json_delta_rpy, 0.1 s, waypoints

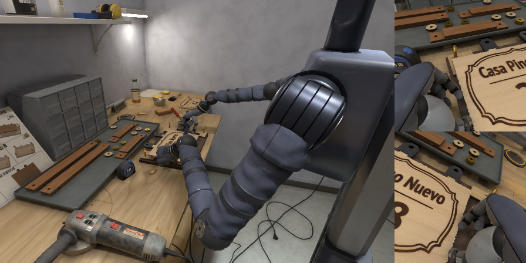R 653 -260 44, -8 22 -97, 95 32 0, 16, tips 12 26 124, 14 73 126, 6 43 73, -10 41 65, -21 39 59. L 553 16 48, 20 -51 -84, -93 -37 0, 15, tips 12 -27 124, 14 -71 125, 7 -44 72, -10 -41 64, -22 -40 58. Base. Camera 29 627 586, 48 -75 -45, -83 -55 4

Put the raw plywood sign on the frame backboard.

{"right": {"position": {"x": -2.0, "y": 13.9, "z": -8.3}, "rotation": {"roll": -5.0, "pitch": -1.9, "yaw": 3.8}, "grip": 0.15, "thumb": {"thumb_x": 2.8, "thumb_y": -0.7, "thumb_z": -0.1}, "index": {"index_x": 1.4, "index_y": -5.1, "index_z": -0.7}, "middle": {"middle_x": -0.2, "middle_y": 0.2, "middle_z": 0.4}, "little": {"little_x": 0.5, "little_y": 0.0, "little_z": -0.8}}, "left": {"position": {"x": -5.1, "y": -16.8, "z": 3.3}, "rotation": {"roll": -1.4, "pitch": -0.6, "yaw": 0.6}, "thumb": {"thumb_x": 2.9, "thumb_y": 1.6, "thumb_z": 0.5}, "index": {"index_x": 1.5, "index_y": 4.2, "index_z": -0.9}, "middle": {"middle_x": -0.1, "middle_y": 0.5, "middle_z": -0.2}, "ring": {"ring_x": 0.0, "ring_y": 0.0, "ring_z": 0.1}, "little": {"little_x": 0.5, "little_y": -0.1, "little_z": -0.7}}}
